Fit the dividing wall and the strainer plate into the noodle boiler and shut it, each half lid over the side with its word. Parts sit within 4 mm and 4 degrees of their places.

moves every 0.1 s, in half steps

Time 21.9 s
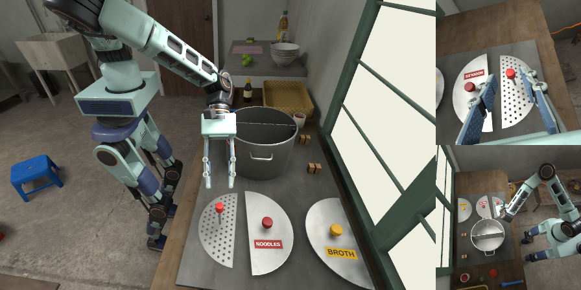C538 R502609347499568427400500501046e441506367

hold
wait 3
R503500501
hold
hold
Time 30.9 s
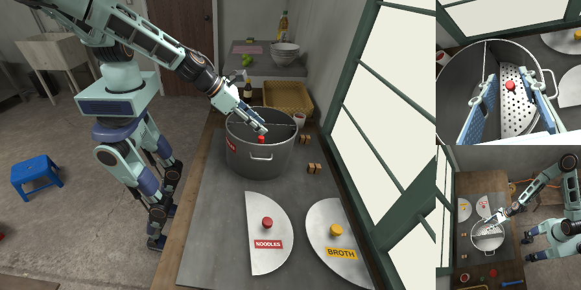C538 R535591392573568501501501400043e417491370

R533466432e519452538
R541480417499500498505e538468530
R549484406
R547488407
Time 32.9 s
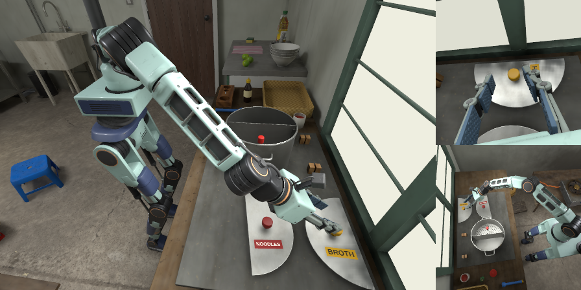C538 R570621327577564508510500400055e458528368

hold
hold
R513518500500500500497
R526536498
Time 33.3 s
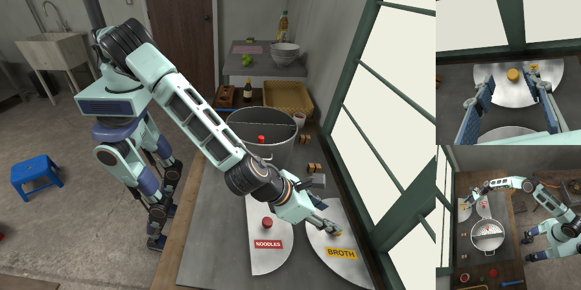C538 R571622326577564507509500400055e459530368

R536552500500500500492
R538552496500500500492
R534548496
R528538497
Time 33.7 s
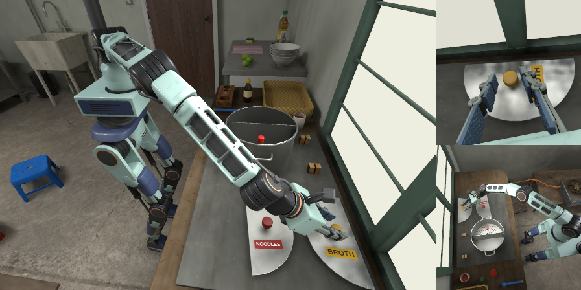C538 R578633326576564508510501401044e467546373

R515522499
hold
hold
R499498498500500500460
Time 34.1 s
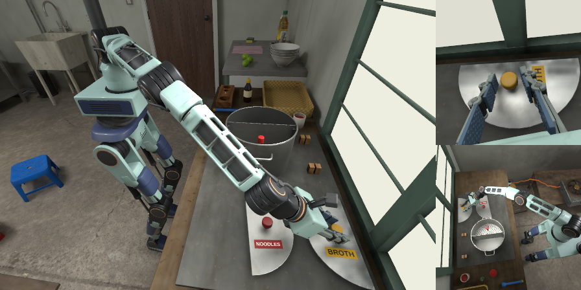C538 R580636326577564508510500400044e469551375

R500500500500500500460
R500500500500500500460
R500500500500500500467
hold
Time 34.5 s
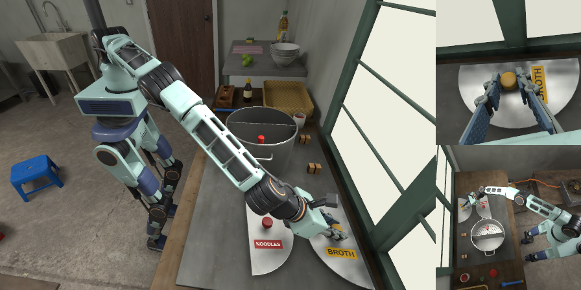C538 R580636326576564508510500400029e469552375

hold
hold
hold
R499476498
R497452499500502500500
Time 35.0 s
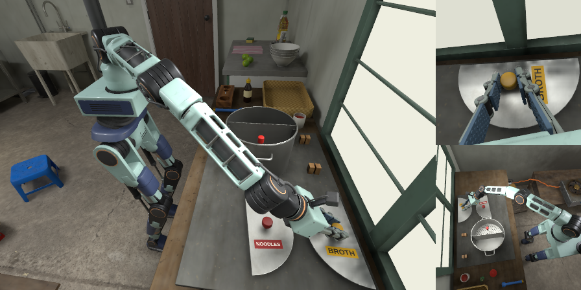C538 R580633326577564508510500400028e468550374

R487426500499510498500
R475416504500518500500e458370479
R461418506500526500500
R454426510500532500500
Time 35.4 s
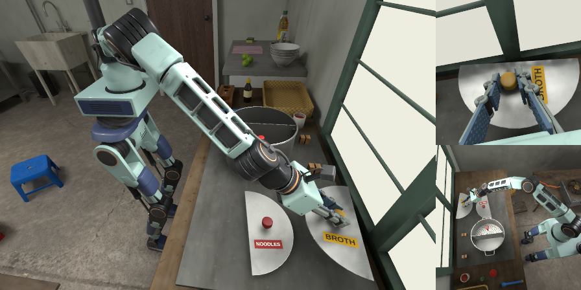C538 R574616326577563494493499400028e460525370

R448434513503534501500
R444432513503536501500
R444432513502538499500
R446432514500538500500e428448496
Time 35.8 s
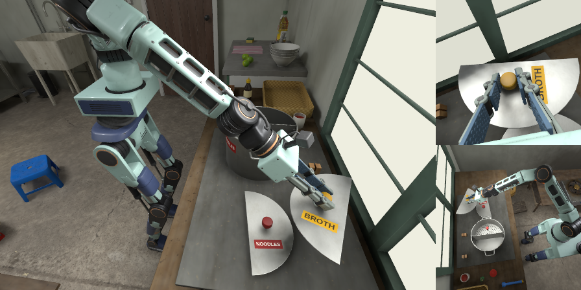C538 R562601329572564473465499406028e444507368

R450436516500536500500e450450507
R455442522502534499500
R462452531502532499500
R466460539502532499500
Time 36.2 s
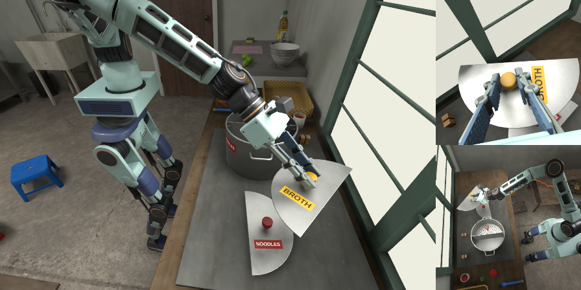C538 R552588334563564455443500418028e435496370

R473470554500532500500
R480480566500532500500
R487488585502532499500e539478529
R490494597502530499500e551488530
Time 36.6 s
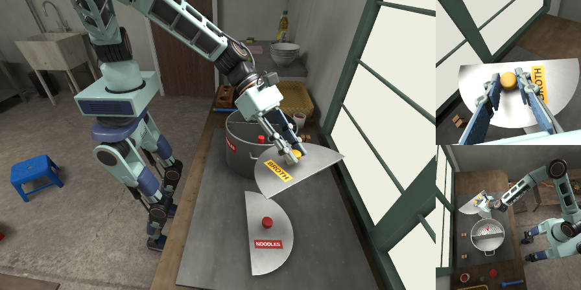C538 R547584350551564442425500434028e439489377

R493500606502528499500e563494536
R495504614502528499500e574500541
R497506614502530499500e581508545
R498508615502530499500e584514547
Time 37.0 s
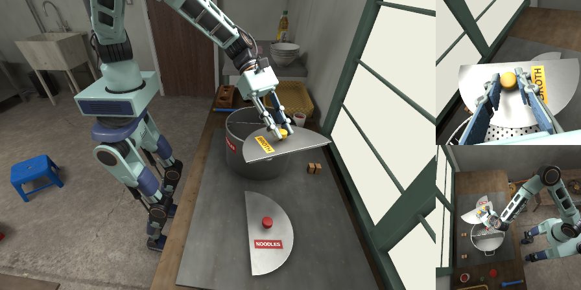C538 R545584373537564433413500451028e453488385

R497508618502528499500e587520553
R497506618502528499500e587526557
R496506616502530499500e585530562
R496506616502530499500e582532569
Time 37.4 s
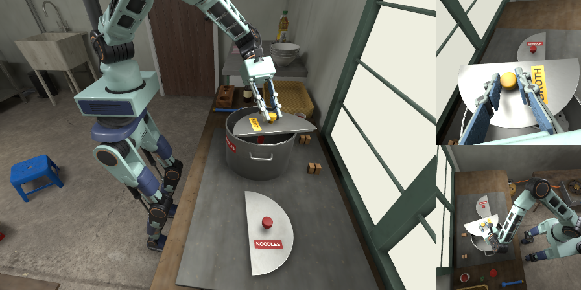C538 R543585398522564426404499471028e470492397

R497506614499528498500e575534570
R497506605499526498500
R496504581502520499500e544516565
R497502555502512499500e523500555
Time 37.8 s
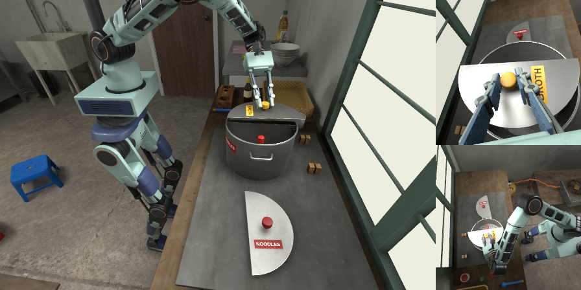C538 R542586418509564423401499488028e484498412

R498500528502506499500e510494533
hold
hold
hold
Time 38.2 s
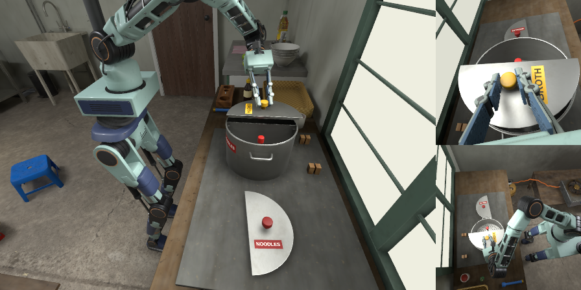C538 R541586420508564424401500490028e485497416

R499510507
R496520515501502502500
R497526517
R497524513503500501500
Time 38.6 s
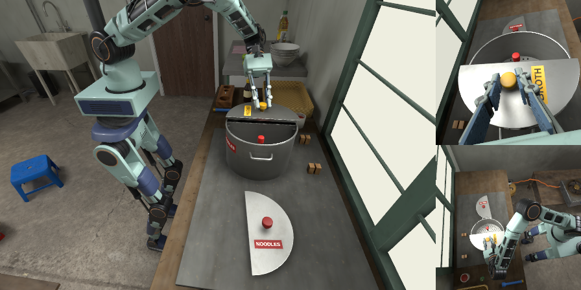C538 R541591422506565424400499491028e487500418

R497520508
R499516503
R500514500
R500512500
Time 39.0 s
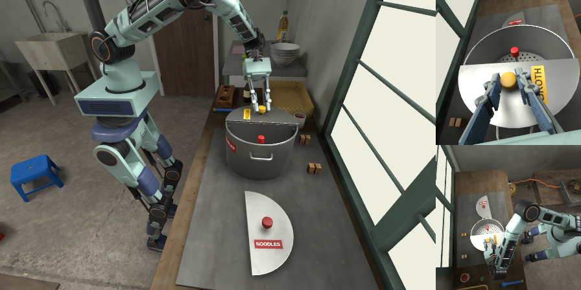C538 R541594423507565424400499490028e488502418

hold
R500502500
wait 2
R500502500500500500520
hold
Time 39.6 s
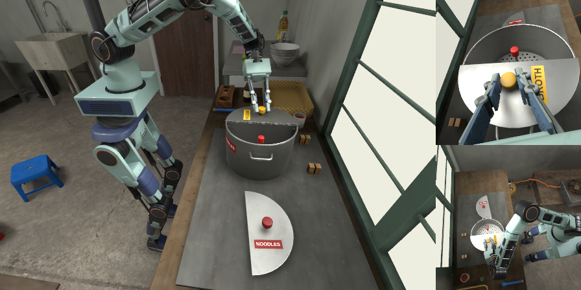C538 R541595423507565424400499490029e488502418

hold
hold
hold
hold
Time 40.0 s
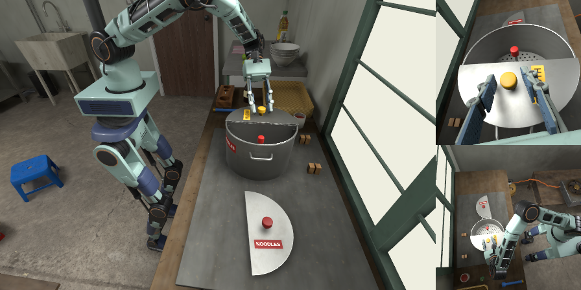C538 R541595423507565424400499490049e488502418

R499488503
R499470507e493488499
R498448510e485476496
R496434504500496500500e476462496
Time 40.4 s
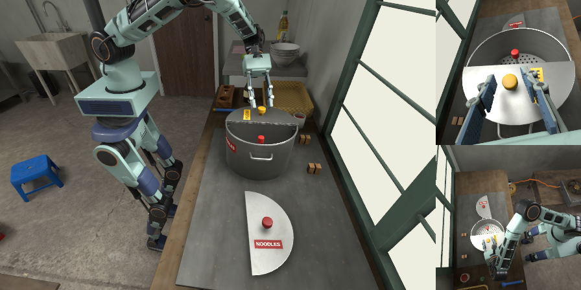C538 R541589424507565424400499490049e487499418

R495440489500490500500
R492460471500482500500
R490482449501476502500
R490496431501468502500e436460440
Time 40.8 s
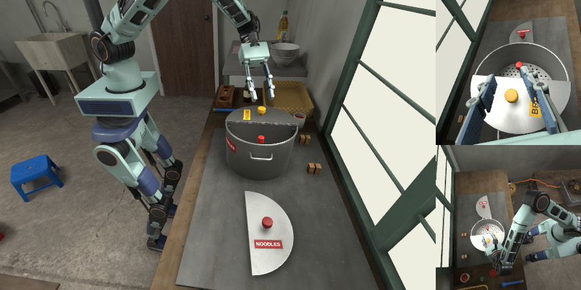C538 R539580418516566426403499478049e477489413

R486502420503464501500e424462433
R485506416503464501500e413462434
R483504417501464502503e410464440
R485504420501462502500e406468447
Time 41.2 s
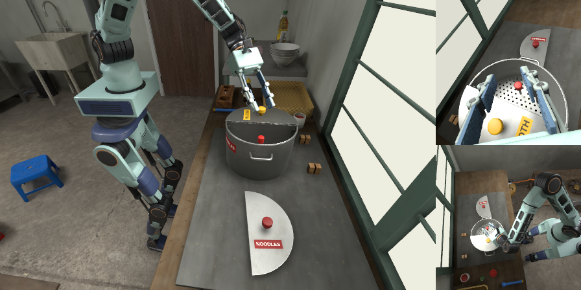C538 R536580401535567434412499452049e460481399

R485506418501462502500e400472452
R484506419503462501500e397480456
R485504420503462501500e397484460
R485504420501464502500e402490466
